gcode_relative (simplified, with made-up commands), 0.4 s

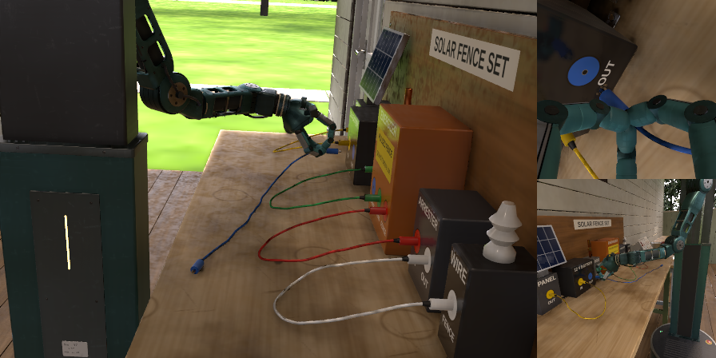R 379 -482 74, -1 -66 -75, 1 75 -66, 1, tips 0 -6 134, 8 5 138, -9 5 138. Base. Camera -1057 -337 469, 95 0 -32, 2 -100 5

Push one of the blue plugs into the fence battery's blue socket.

G91 G1 X-0.5 Y-15.4 Z-0.3 A0.0 B0.5 C-0.5 S8.5
